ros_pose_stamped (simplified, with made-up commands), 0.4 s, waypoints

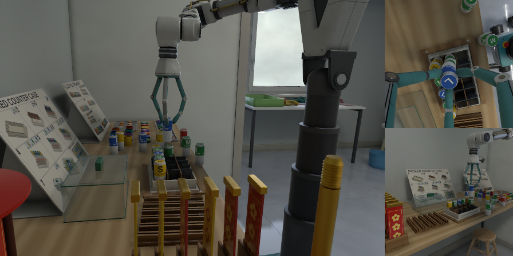R 469 -162 172, 0 0 -100, -66 75 0, 27, tips 0 -20 198, 17 10 199, -17 10 199. Base. Camera 618 742 349, -25 -95 -21, -97 25 2
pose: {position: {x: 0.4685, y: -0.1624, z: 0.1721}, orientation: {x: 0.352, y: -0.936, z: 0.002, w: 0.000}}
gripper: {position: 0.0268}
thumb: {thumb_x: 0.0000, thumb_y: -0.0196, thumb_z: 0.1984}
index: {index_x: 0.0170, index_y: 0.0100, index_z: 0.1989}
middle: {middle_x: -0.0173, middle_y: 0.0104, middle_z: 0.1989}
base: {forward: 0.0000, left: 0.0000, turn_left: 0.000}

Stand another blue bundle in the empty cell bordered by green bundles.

pose: {position: {x: 0.4673, y: -0.1231, z: 0.1686}, orientation: {x: 0.352, y: -0.936, z: 0.000, w: -0.001}}
gripper: {position: 0.0120}
thumb: {thumb_x: 0.0000, thumb_y: -0.0065, thumb_z: 0.1943}
index: {index_x: -0.0006, index_y: -0.0005, index_z: 0.1924}
middle: {middle_x: 0.0004, middle_y: -0.0004, middle_z: 0.1924}
base: {forward: 0.0001, left: 0.0000, turn_left: 0.000}
